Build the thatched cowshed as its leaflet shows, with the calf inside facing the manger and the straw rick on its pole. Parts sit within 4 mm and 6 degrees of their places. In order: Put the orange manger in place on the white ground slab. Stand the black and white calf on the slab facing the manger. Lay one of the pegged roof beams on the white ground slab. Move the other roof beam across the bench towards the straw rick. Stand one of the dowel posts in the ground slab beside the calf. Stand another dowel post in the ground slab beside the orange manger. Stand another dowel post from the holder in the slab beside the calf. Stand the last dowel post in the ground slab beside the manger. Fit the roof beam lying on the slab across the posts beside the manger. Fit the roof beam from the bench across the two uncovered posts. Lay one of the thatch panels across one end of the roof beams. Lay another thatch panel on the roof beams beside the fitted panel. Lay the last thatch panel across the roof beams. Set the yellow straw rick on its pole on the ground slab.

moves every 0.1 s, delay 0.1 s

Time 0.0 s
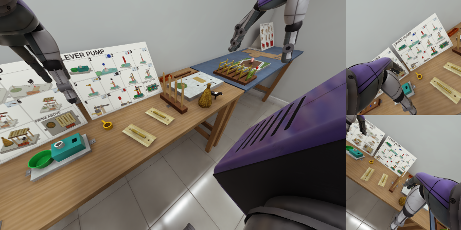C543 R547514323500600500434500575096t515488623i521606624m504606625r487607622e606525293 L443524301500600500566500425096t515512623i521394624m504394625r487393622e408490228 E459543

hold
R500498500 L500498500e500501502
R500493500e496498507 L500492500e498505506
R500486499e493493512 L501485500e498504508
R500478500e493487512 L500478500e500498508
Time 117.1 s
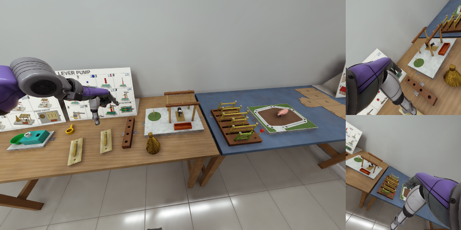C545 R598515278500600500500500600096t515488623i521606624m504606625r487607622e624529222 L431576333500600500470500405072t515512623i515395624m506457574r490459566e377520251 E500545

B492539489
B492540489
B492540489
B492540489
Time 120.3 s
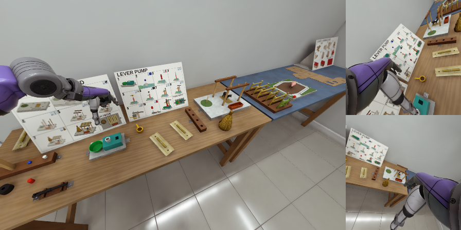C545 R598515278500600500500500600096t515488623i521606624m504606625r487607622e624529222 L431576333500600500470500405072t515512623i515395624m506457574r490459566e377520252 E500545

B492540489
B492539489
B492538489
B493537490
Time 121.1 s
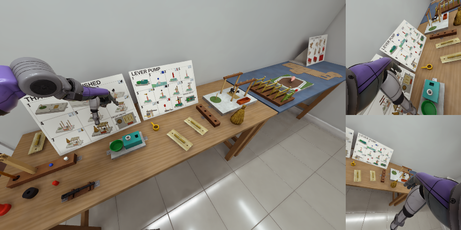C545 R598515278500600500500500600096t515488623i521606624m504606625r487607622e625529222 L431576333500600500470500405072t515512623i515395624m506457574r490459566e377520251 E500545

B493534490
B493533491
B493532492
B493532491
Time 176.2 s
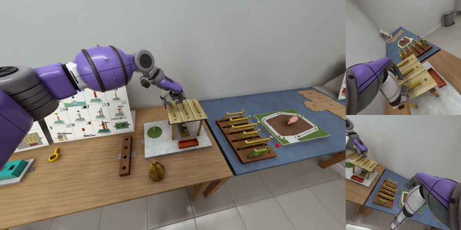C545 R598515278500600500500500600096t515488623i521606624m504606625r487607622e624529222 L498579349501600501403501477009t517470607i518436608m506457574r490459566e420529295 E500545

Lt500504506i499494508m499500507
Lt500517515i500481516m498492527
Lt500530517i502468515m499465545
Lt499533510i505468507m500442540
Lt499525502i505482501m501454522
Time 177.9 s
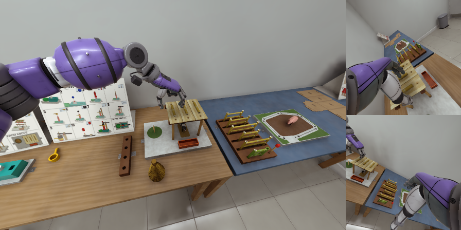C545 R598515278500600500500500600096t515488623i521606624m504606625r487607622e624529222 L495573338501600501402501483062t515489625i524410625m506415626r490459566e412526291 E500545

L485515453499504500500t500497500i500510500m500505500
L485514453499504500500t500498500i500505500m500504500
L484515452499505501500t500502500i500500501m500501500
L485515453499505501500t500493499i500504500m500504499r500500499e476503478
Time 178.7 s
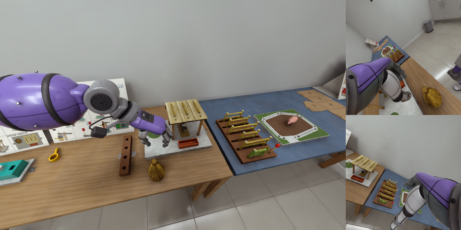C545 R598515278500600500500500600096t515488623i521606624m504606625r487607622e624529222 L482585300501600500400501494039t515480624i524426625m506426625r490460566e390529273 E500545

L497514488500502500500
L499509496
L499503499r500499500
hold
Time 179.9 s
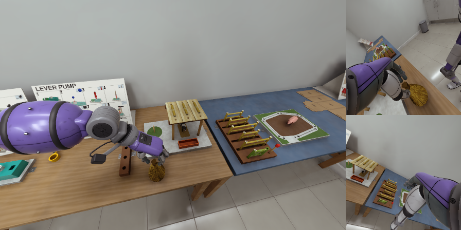C545 R598515278500600500500500600096t515488623i521606624m504606625r487607622e624529222 L480600293500600499400500497027t516475624i524433625m506432625r490460566e388536270 E500545

Li500505500
Lt500496500i500505500m500505500
Lt500496500i500505500m500505500
Lt500496500i500506500m500505500
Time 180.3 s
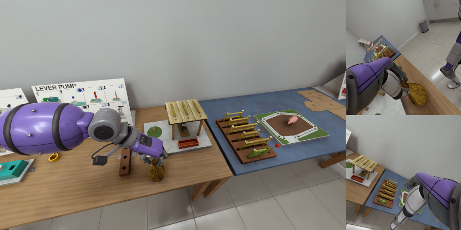C545 R598515278500600500500500600096t515488623i521606624m504606625r487607622e624529222 L480601293500600499400500497017t515471624i524439626m506438625r490460566e389536271 E500545

Lt500496500i500506500m500505500
Lt500496500i500506500m500505500
Lt500501500i500501499m500505500
L500496501t500496499i499503499m500501499
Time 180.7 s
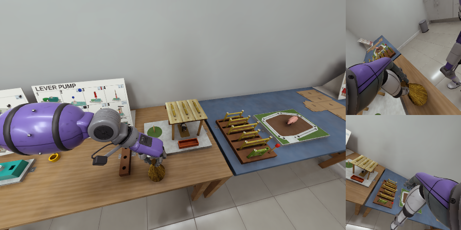C545 R598515278500600500500500600096t515488623i521606624m504606625r487607622e624529222 L480601293500600499400500497009t515468625i524444626m506443626r490460566e389536271 E500545

L500486502t501488497i498505498m500503498r500500498
L499477510t501485496i499506498r500500497
L496472524i499507497m500505497
L494473539t502487496i499508497m499507497r500500497
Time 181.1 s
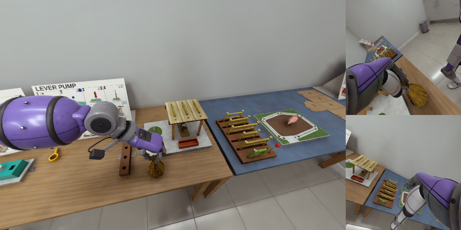C545 R598515278500600500500500600096t515488623i521606624m504606625r487607622e624529222 L480595296500600499400500497008t514466624i524445626m506443625r490459564e388534271 E500545

L493476548r500500497
L492479552t503486495i498508497
L492480552501500500500t503484495i497509497m500507497r500500497e515492517
L492480552t503483494i497510496e517491518
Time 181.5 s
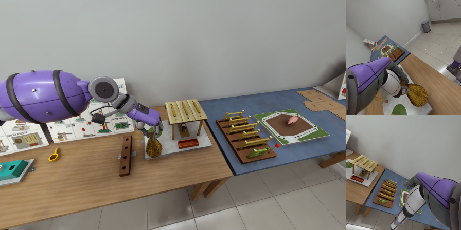C545 R598515278500600500500500600096t515488623i521606624m504606625r487607622e624529222 L477585315500600499400500497006t515466624i525445626m506444625r490459560e392531275 E500545

L492479552i497511496r500499497e520493519
L493480550e522495519
L493482549e524495519
L494491539r499499499e522497517
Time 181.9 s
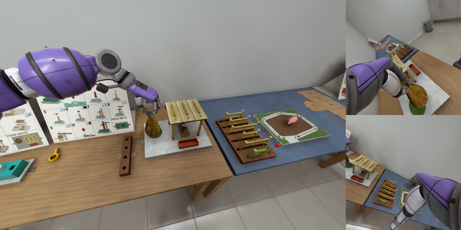C545 R598515278500600500500500600096t515488623i521606624m504606625r487607622e624529222 L474578334500600500400500498006t515466624i525445626m506444625r490459557e400528283 E500545

L496502526
L498510512
L499507505
hold
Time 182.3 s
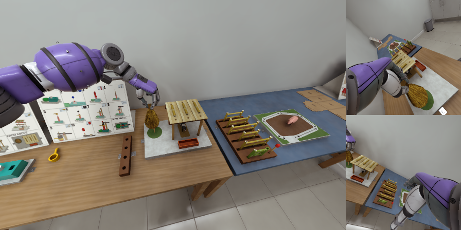C545 R598515278500600500500500600096t515488623i521606624m504606625r487607622e624529222 L472577346500600500400500498006t515465624i525445626m506444625r489458556e406528288 E500545

hold
hold
L499502500500500499500
L499505500499500497500
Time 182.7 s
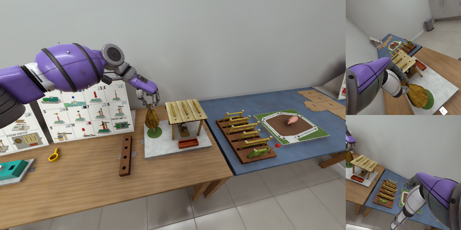C545 R598515278500600500500500600096t515488623i521606624m504606625r487607622e624529222 L472578346500600500400500497006t515465624i525445626m506444625r489458556e407528288 E500545

L499508500498500497500
L499509500498500498500
L500510500499500499500
L500512500
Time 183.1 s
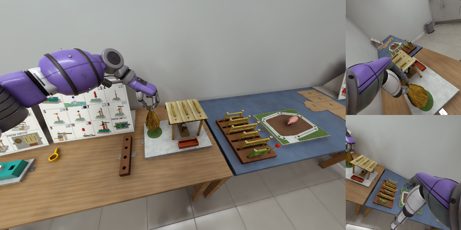C545 R598515278500600500500500600096t515488623i521606624m504606625r487607622e624529222 L472581346503600498400503497006t515465624i525445626m506444625r489458556e407531288 E500545

L500515500
L500518500
L500521500
L500520500
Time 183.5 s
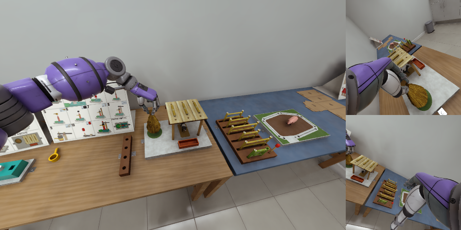C545 R598515278500600500500500600096t515488623i521606624m504606625r487607622e624529222 L472587346504600498400504497006t515465624i525445626m506444625r489458556e407534288 E500545

L501519500
L501516500
L500510500
L499504500
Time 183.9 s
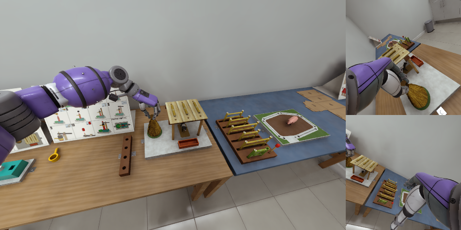C545 R598515278500600500500500600096t515488623i521606624m504606625r487607622e624529222 L472594346504600498400504497006t515465624i525445626m506444625r489458556e408538288 E500545

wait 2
Lt503487496i497508497m500506497r500499499
Lt501496499i499503499m500502499r500499500
Lt500501500i500499500m500499500r500501500
Lt500501500m500498500r500501501
Lt500501500i500498500m500498500
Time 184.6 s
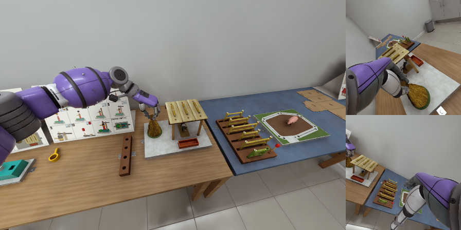C545 R598515278500600500500500600096t515488623i521606624m504606625r487607622e624529222 L472595346504600498400504497008t515467624i525445626m506444625r489457556e408539288 E500545

Lt500502500i500498500m500498500
Lt500505500i500493500m500493500r500500501
Lt500511500i500486500m500488500r500501505
Lt500514500i499483499m500484500r501502506
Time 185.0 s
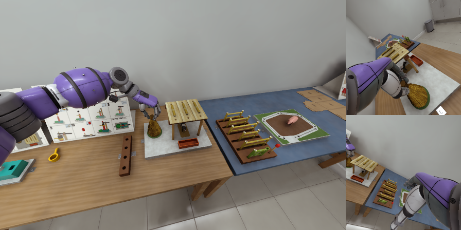C545 R598515278500600500500500600096t515488623i521606624m504606625r487607622e624529222 L472595346504600498400504497014t515470624i525441626m506440625r489458557e408539288 E500545

Lt500514500i499484499m500485500r501501506
Lt500508500i499490500r500501504
Lr500500503
hold
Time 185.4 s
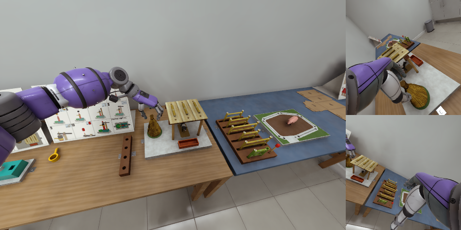C545 R598515278500600500500500600096t515488623i521606624m504606625r487607622e624529222 L472595346504600498400504497048t515485624i524422625m506422625r490460564e408539288 E500545

hold
L500498500
L500490500e499492501
L499480500e497487500
L494470497e491484496
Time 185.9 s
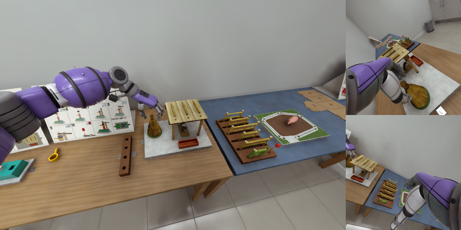C545 R598515278500600500500500600096t515488623i521606624m504606625r487607622e624529222 L472594346504600498400504497051t515486624i524420626m506421625r490460566e408538288 E500545

L486465492e485484492
L474466487e477484485
L464471483e472486479
L461476482
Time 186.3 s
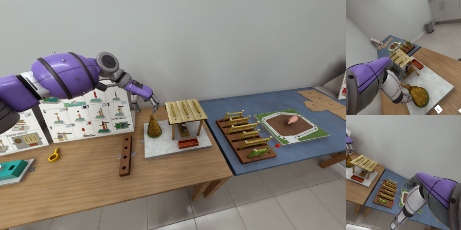C545 R598515278500600500500500600096t515488623i521606624m504606625r487607622e624529222 L468582344504600498400504497051t515486624i524420626m506421625r490460566e402531284 E500545

L464478483
L473482487
L482489491
L490494495
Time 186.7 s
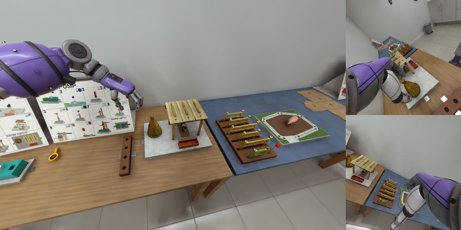C545 R598515278500600500500500600096t515488623i521606624m504606625r487607622e624529222 L452572336504600498400504497051t515486624i524420626m506421625r490460566e392528275 E500545

hold
hold
hold
hold
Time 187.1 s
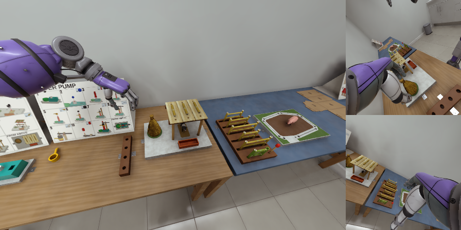C545 R598515278500600500500500600096t515488623i521606624m504606625r487607622e624529222 L449570335504600498400504497051t515486624i524420626m506421625r490460566e390527274 E500545

hold
hold
hold
hold
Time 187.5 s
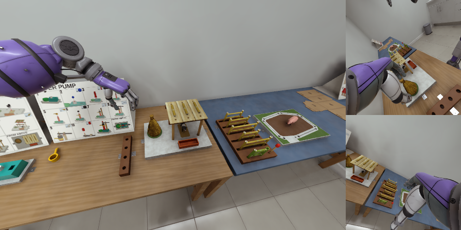C545 R598515278500600500500500600096t515488623i521606624m504606625r487607622e624529222 L449570335504600498400504497051t515486624i524420626m506421625r490460566e390527274 E500545

hold
hold
hold
hold
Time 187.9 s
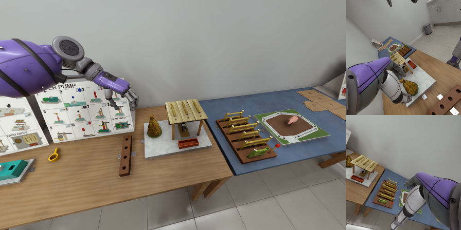C545 R598515278500600500500500600096t515488623i521606624m504606625r487607622e624529222 L449570335504600498400504497051t515486624i524420626m506421625r490460566e390527274 E500545

done
